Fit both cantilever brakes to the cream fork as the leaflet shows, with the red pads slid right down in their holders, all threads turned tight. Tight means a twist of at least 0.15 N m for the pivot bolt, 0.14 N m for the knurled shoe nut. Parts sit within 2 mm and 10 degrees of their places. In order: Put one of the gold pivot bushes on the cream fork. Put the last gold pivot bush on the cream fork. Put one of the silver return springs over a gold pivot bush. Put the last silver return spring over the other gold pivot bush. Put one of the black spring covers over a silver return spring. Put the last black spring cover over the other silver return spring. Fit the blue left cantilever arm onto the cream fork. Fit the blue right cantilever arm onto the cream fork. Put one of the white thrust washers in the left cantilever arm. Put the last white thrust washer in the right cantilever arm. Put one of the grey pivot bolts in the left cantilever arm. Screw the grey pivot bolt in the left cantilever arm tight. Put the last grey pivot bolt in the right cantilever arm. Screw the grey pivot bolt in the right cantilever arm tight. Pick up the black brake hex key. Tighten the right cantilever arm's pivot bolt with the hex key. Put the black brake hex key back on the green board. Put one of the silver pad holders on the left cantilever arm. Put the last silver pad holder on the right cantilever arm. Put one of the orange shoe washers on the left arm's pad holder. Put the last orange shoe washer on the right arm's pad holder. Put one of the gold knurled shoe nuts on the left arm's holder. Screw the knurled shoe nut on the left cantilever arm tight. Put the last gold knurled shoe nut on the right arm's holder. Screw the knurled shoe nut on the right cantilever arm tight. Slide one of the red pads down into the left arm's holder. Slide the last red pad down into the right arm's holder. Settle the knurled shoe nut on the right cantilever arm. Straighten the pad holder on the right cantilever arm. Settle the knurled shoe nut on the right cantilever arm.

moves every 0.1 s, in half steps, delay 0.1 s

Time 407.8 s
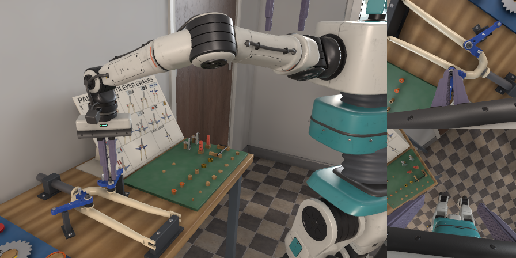C522 R582517520500600500594500534128e654464505 L444608418499600500401499484008e507515386

hold
hold
hold
hold
hold
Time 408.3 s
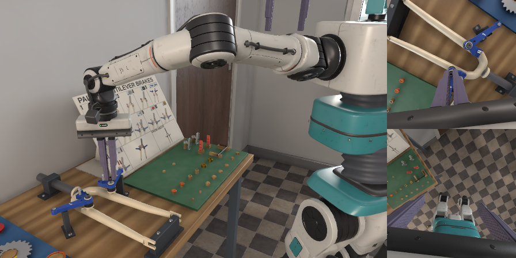C522 R581517520500600500594500534128e654464505 L444608418500600500401500485008e507515386

L499502502
hold
L496502502
hold
L498502499
L500502497
L502502497
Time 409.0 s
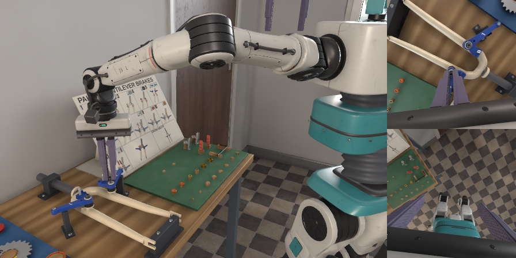C522 R581517520500600500594500534128e654464505 L444608418500600500401500485008e507516386

hold
L503504500
L503504502
L502504504
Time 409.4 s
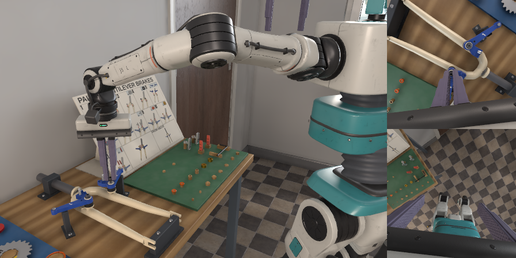C522 R581517520500600500594500534128e654464505 L444608418499600500401499484008e508515386

L499504504
hold
L498504503
L499506502
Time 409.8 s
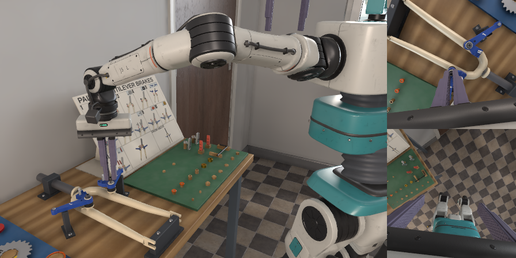C522 R582517520500600500594500534128e654464505 L445608418500600499401500484008e507515386

L500510500
L500514500
L498502499
hold
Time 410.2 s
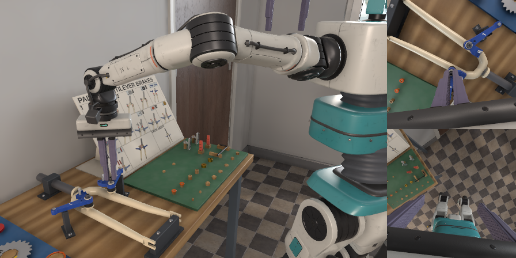C522 R582517520500600500594500534128e654464505 L445608418499600500401499484008e507515386

L499502502
hold
hold
hold
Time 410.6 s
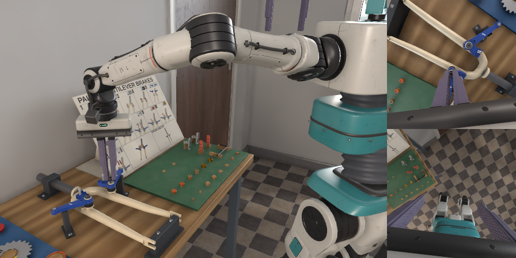C522 R581517520500600500594500534128e654464505 L444608418500600499401500484008e507515386

L500496500
L500492500
L502492491
L502494484
L502496487
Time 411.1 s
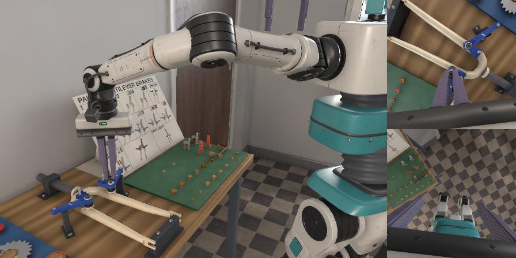C522 R581517520500600500594500534128e654464505 L445607418500600500401500485008e508515385

hold
hold
hold
L499502502
L499504504
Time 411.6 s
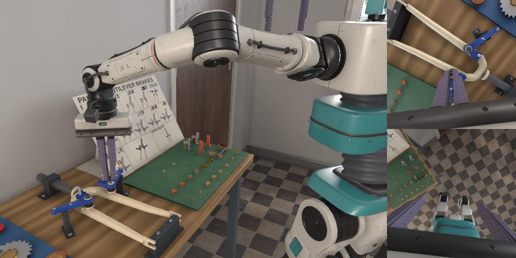C522 R581517520500600500594500534128e654464505 L445607416500600500401500485008e509514384

L500504507
L498504509
L497504508
L498504506
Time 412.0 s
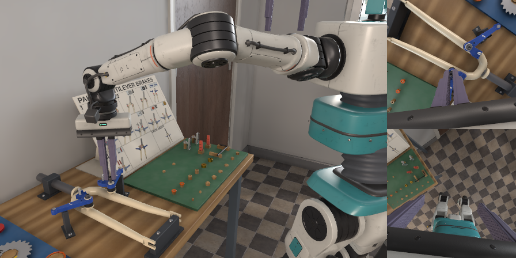C522 R581517520500600500594500534128e654464505 L445608418500600500401500485008e508515385

L499504504
L500504503
L499504502
L500504500
L500506500
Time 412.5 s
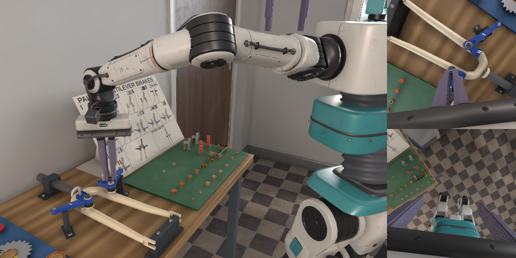C522 R582517520500600500594500534128e654464505 L444608418500600500401500484008e507515386

L500508500
L500500500
hold
hold
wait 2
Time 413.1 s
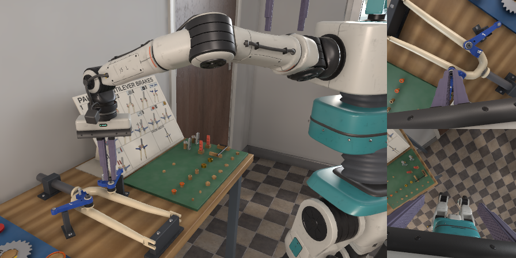C522 R581517520500600500594500534128e654464505 L444608418500600500401500485008e507515386

hold
L499502502
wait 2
L499502502
hold
L498502499
L500502497
hold
L501502498
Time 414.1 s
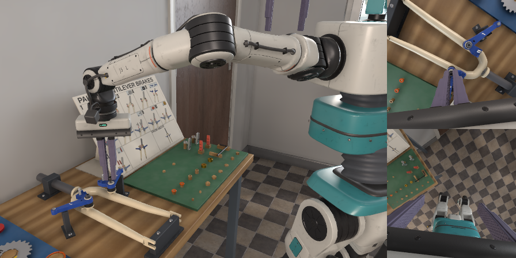C522 R581517520500600500594500534128e654464505 L444608418500600500401500485008e507515386

L503502500
hold
L502504501
L500504503
L499504502
L499506502
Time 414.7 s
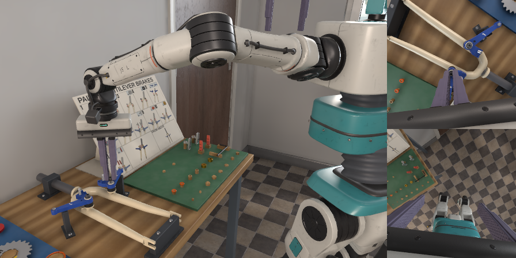C522 R581517520500600500594500534128e654464505 L444608418499600500401499484008e507515386

L499510502
L500514500
L500502500
hold
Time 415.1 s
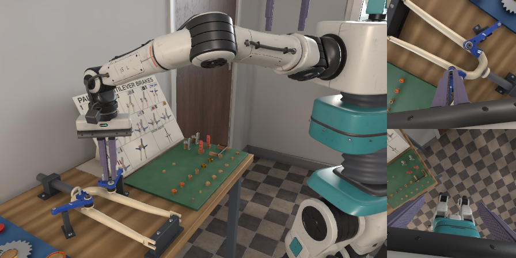C522 R582517520500600500594500534128e654464505 L445608418499600500401499484008e507515386

hold
hold
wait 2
L499502502
L497502500
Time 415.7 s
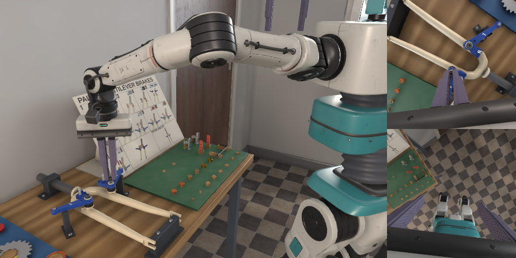C522 R581517520500600500594500534128e654464505 L445608418500600500401500485008e507515386

L496502502
L496502499
L500502497
hold
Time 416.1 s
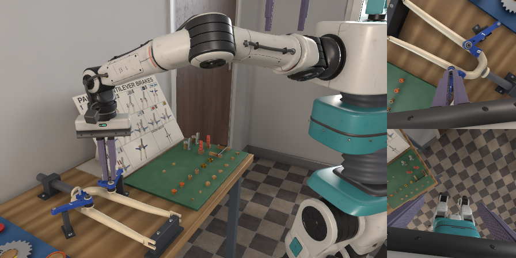C522 R581517520500600500594500534128e654464505 L444608418500600500401500485008e507515386

L502502497
L503504500
L503504502
hold
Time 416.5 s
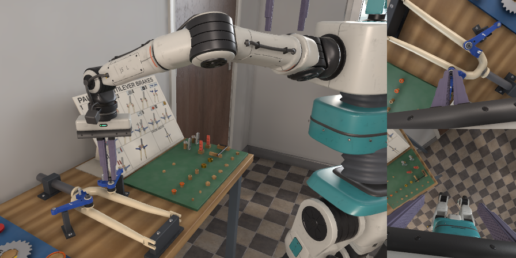C522 R581517520500600500594500534128e654464505 L444608418499600500401499484008e507515386

L502504504
L499504504
L498504503
hold
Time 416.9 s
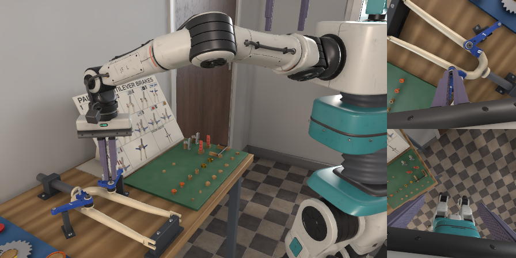C522 R582517520500600500594500534128e654464505 L445608418500600499401500484008e507515386

L498506499
L498510499
L500514500
hold
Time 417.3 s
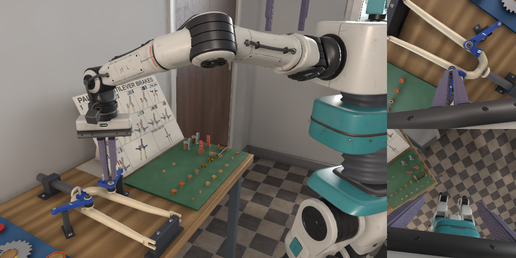C522 R582517520500600500594500534128e654464505 L444608418500600500401500484008e507515386

L498502499
hold
hold
hold
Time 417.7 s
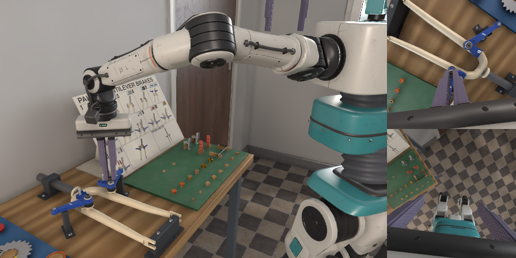C522 R581517520500600500594500534128e654464505 L444608418500600500401500485008e507515386

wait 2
L500498500
L501492498
L502490491
L503494485
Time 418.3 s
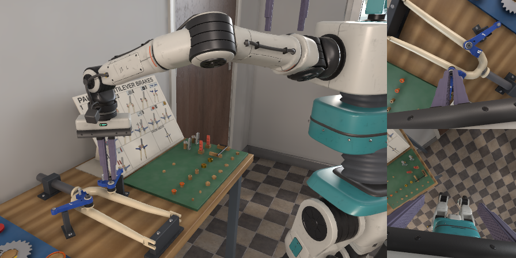C522 R581517520500600500594500534128e654464505 L444608418500600500401500485008e508515386

L502498487501500498500
hold
L500500500
hold
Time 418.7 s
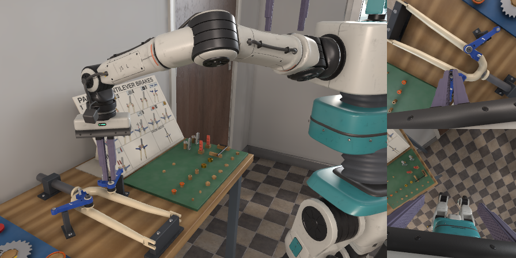C522 R581517520500600500594500534128e654464505 L445607416500600500401501485008e508514385

hold
L498502503
L498504506
L500504507
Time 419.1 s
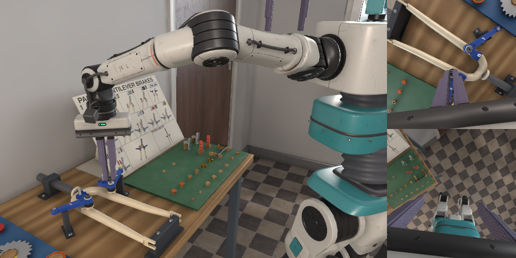C522 R581517520500600500594500534128e654464505 L445607416500600500401500485008e508514385

L498504509
L498504509
L498504506
L499504504
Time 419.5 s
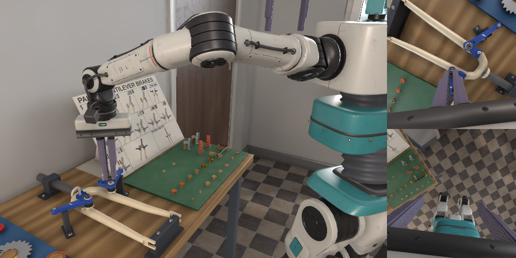C522 R581517520500600500594500534128e654464505 L444608418500600500401500485008e507515386

hold
L500504500
hold
L500506500
L500508500
L500500500
hold
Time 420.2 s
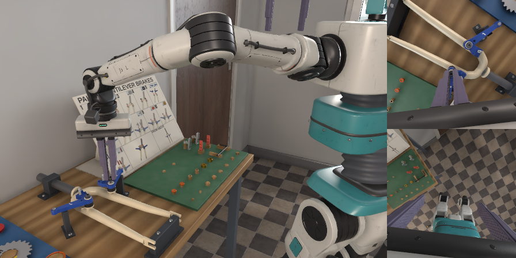C522 R582517520500600500594500534128e654464505 L444608418500600500401500484008e507515386

hold
hold
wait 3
L502502501
hold
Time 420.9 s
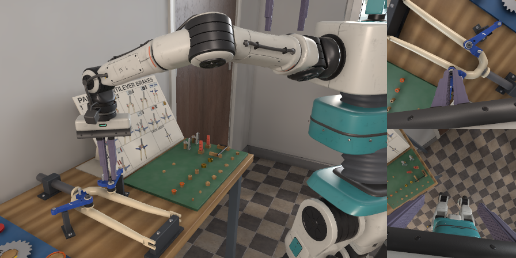C522 R581517520500600500594500534128e654464505 L444608419500600500401500485008e507515386

L499502502
hold
L497502500
L498502499
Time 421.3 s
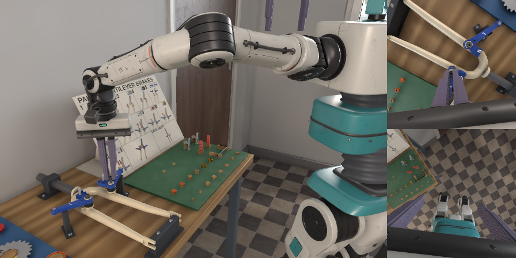C522 R581517520500600500594500534128e654464505 L444608419501600500401501485008e507515386

L500502497
hold
L502500497499500502500
hold
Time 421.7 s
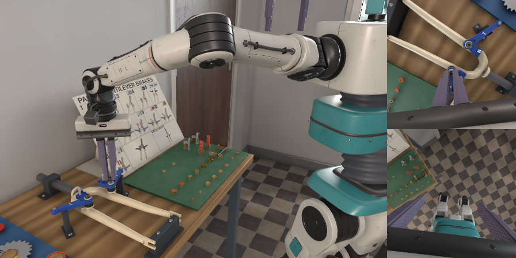C522 R581517520500600500594500534128e654464505 L444609419500600500401500485008e507515386

L504500498
L503500500
L501502498
L501504498
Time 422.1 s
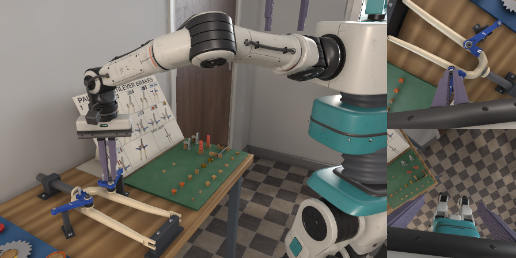C522 R581517520500600500594500534128e654464505 L444609419499600500401499485008e507515386

L501508498
L501508498
L501506498
hold
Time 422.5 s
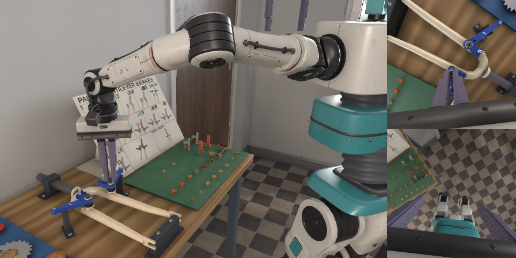C522 R581517520500600500594500534128e654464505 L444609419499600500401499485008e507515386

hold
L501504498498548499500
L501504498498596499500
L501504498500612500500
L501504498500614500500
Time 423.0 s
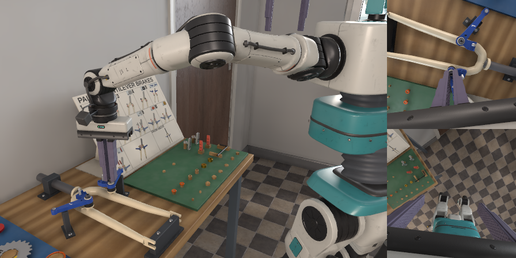C522 R581517520500600500594500534128e654464505 L444609419500600500402500520008e507516386

L501504498498614499500
L501504498498614499500
L501504498498614499500
L501504498498612499500e501514496
